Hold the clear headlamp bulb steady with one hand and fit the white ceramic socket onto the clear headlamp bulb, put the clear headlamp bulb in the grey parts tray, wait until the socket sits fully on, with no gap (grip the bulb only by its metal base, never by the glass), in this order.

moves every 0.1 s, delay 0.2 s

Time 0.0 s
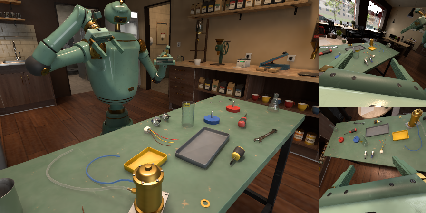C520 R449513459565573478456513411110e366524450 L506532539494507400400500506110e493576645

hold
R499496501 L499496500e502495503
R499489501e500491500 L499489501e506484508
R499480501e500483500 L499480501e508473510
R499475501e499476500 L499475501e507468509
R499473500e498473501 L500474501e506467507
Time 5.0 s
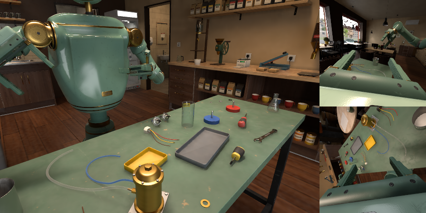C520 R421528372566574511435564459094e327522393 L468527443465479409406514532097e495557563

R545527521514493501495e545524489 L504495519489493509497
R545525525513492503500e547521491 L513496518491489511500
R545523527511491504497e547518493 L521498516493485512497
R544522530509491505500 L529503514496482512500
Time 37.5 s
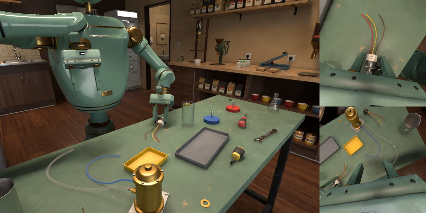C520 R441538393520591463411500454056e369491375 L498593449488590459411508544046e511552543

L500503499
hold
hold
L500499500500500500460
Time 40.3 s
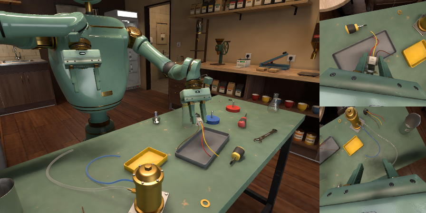C520 R441538393519591463411500454056e369491375 L540576403514587453404499471032e514536499

L511531491
L507522494
L504513498
hold
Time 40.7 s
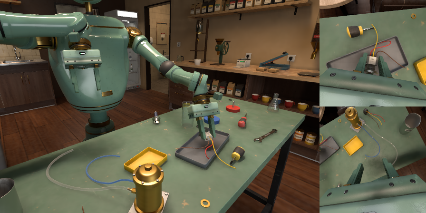C520 R441538393520591463411500454056e369491375 L546588398516587452405499468032e510534491

L500501501
hold
hold
L500501500
L500503500
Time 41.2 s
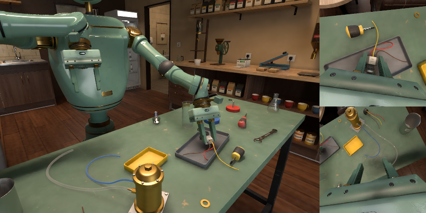C520 R441538393520591463411500454056e369491375 L546589398516586452405500468032e509534491

L500504500
L500505500
L500505500
L500505501
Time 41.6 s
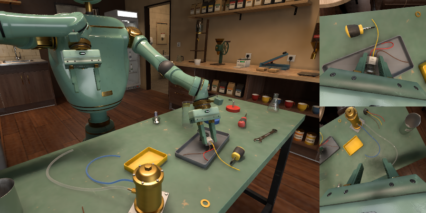C520 R441538393520591463411500454056e369491375 L546591398516586452405500468032e509534490

L500504501
L500505501
L500505500
L500505500
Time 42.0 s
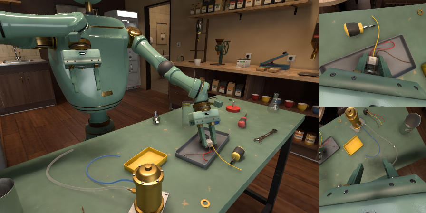C520 R441538393520591463411500454056e369491375 L546593398516586452405500468032e508535489

L500499500
hold
L500498501
hold
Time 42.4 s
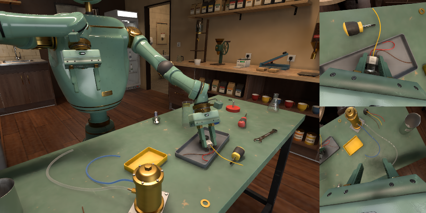C520 R441538393520591463411500454056e369491375 L547594398516586452405500468032e508534489

hold
hold
hold
L500499500500500500519
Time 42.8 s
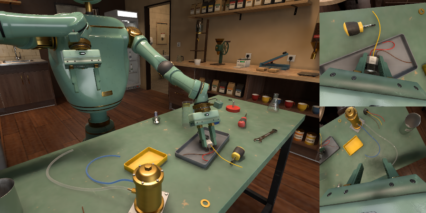C520 R441538393520591463411500454056e369491375 L547594398516586452405500468032e508535489

hold
hold
hold
hold
hold
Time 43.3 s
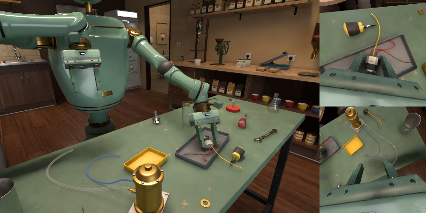C520 R441538393520591463411500454056e369491375 L547593398516586452405500468051e508534489

L499492502
L498483504
L498473506
L496466508
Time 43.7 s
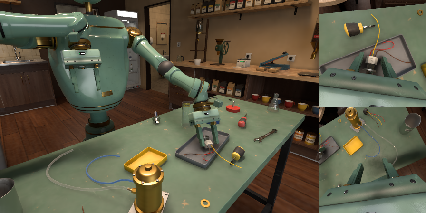C520 R441538393520591463411500454056e369491375 L546590399516586452405500468051e509535491

L490462512502500501500
L481464517503501501500
L468473522505503501500
L457483527507504502500
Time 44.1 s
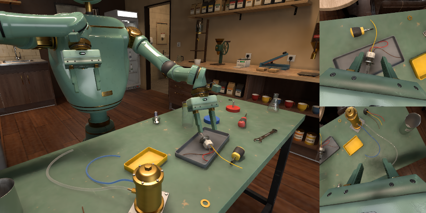C520 R441538393520591463411500454056e369491375 L542576403516587454405500468051e514536498

L451490530509505502500
L449493532509505502500
L451495535509505503500
L454497538509505503503
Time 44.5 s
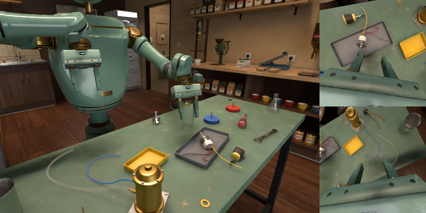C520 R441538393520591463411500454056e369491375 L523570415512592462403502474051e515540506

L458501542510505503500
L463504545510505503504
L470507548509505503500e507502525
L476510551508505502505
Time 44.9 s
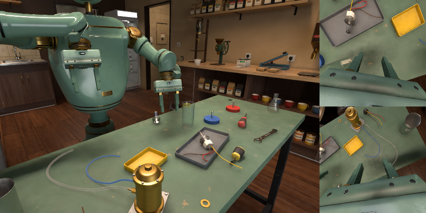C520 R441538393520591463411500454056e369491375 L506570432507596472402501481058e518541514

L481512553508504502500
L484513553508504502503
L486516548507503502500
L489519540506503502500e497506531
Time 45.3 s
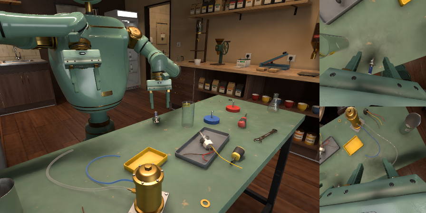C520 R441538393520591463411500454056e369491375 L498574453504598481401501487066e521541528

L493521524e493510522
L497519510
L499512502
hold
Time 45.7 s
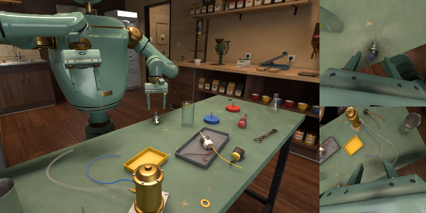C520 R441538393520591463411500454056e369491375 L495582464502599486401500490066e519544538

hold
hold
L499508499500500500497
L498516497
L498522497
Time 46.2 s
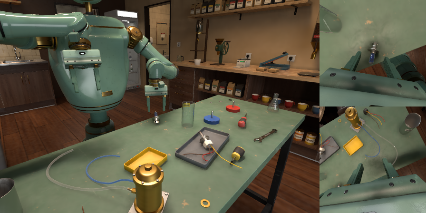C520 R441538393520591463411500454056e369491375 L494584464501599486401500490066e518545538

L498524497
L499522497
L499517498500500500460
L500510499500500500460
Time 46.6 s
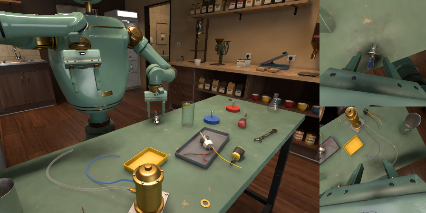C520 R441538393520591463411500454056e369491375 L494593463501599487401500490063e514550538

L500505500500500500490
L500505500500500500490
L500505501500500500490
hold
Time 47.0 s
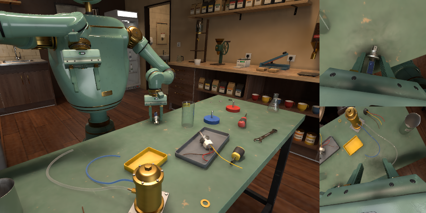C520 R441538393520591463411500454056e369491375 L494595462502599486401500490042e513550538

L500503501
L500496500498499500500e498502502
L500488499495497499500e499500505
L501479496491493496500e500499508
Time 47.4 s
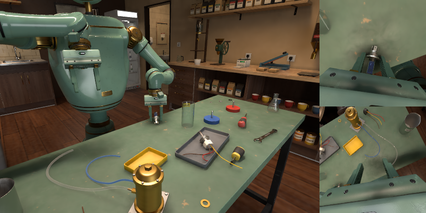C520 R441538393520591463411500454056e369491375 L494595462502599486401500490042e513550539

L501476494486491494500
L500482491481488493500
L500489489477486492500
L500495488478486491500
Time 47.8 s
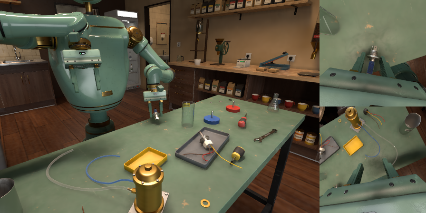C520 R441538393520591463411500454056e369491375 L494588460510595471402504479042e512551544

L499498489479487491500
L499501489479487492500
L500503490478486492500
L500507492480487492500
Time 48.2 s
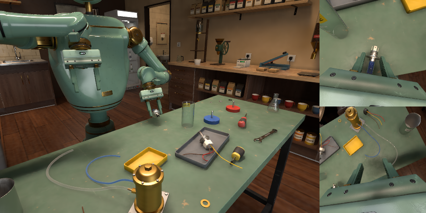C520 R441538393520591463411500454056e369491375 L494586455528581448409505459042e504556551

L499511494483490493500
L499514496489494495500
L499515499494497498500
L500511500
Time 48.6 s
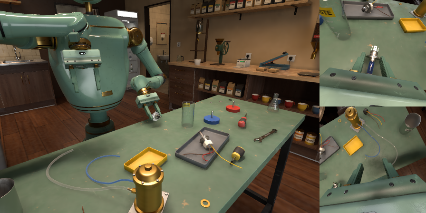C520 R441538393520591463411500454056e369491375 L495589452545562436418501443042e497560554

hold
hold
hold
hold
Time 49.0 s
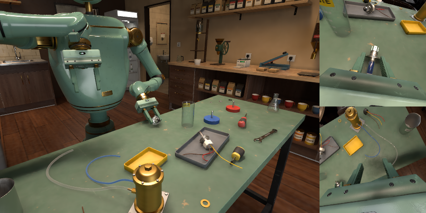C520 R441538393520591463411500454056e369491375 L495593452547559435419500442042e496560555

L500502501
L500504500
L499505500
L499504500
L500505501
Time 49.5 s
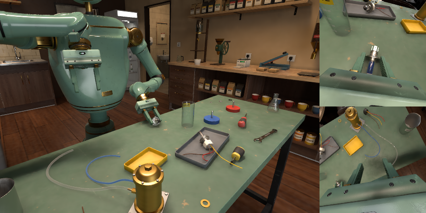C520 R441538393520591463411500454056e369491375 L495594452547559435419500442042e496560555

L500500500
hold
L500500500
hold
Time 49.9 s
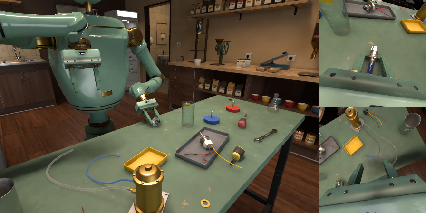C520 R441538393520591463411500454056e369491375 L495594452547559435419500442042e496560555

hold
hold
L500500500500500500520
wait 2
L500499501
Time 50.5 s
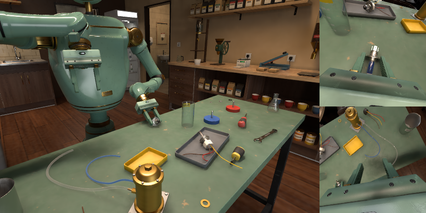C520 R441538393520591463411500454056e369491375 L495594452547559435419500442058e496560555

hold
hold
L500499500
L499493500
L498484501
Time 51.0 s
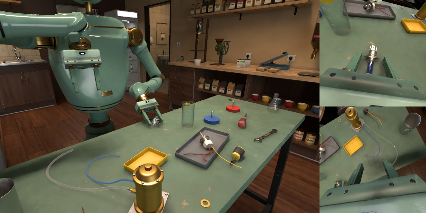C520 R441538393520591463411500454056e369491375 L495594452547559435419500442062e496560555

L498472503
L499463504501500500500
L502457506506502503500
L506455507512504507500
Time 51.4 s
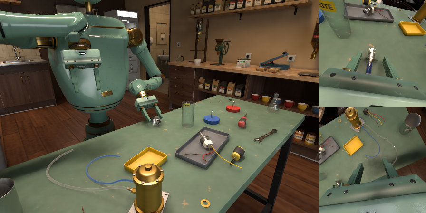C520 R441538393520591463411500454056e369491375 L494586453547560435419500442062e496560555

L509458507516506510500e503505474
L510463507518506511500e501507463
L509468507517506510500
L507472506514506508500e515494464
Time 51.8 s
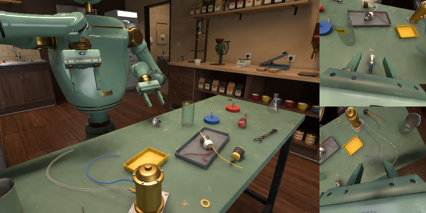C520 R441538393520591463411500454056e369491375 L497569456536574443415501447062e498561546

L506480504510504506500e523486476
L504490503e518489488
Le507496496
hold
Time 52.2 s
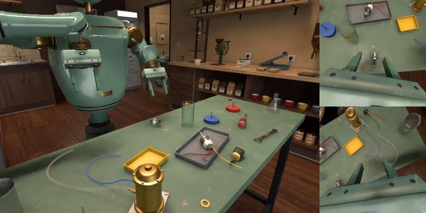C520 R441538393520591463411500454056e369491375 L500559458524586455411500454062e505557536

L500500500
hold
hold
hold
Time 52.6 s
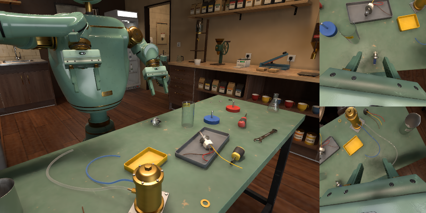C520 R441538393520591463411500454056e369491375 L500559458524586456412500453062e505557535

hold
hold
hold
hold
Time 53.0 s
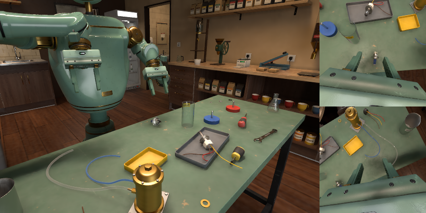C520 R441538393520591463411500454056e369491375 L500559458524586456412500453062e505557535

hold
hold
hold
hold
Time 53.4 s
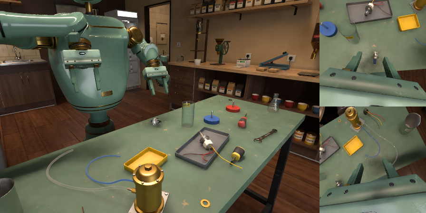C520 R441538393520591463411500454056e369491375 L500559458524586456412500453062e505557535

hold
hold
hold
hold
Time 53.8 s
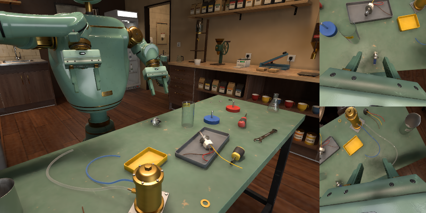C520 R441538393520591463411500454056e369491375 L500559458524586456412500453062e505557535

hold
hold
hold
hold
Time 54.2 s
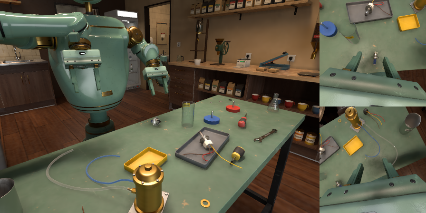C520 R441538393520591463411500454056e369491375 L500559458524586456412500453062e505557535

done
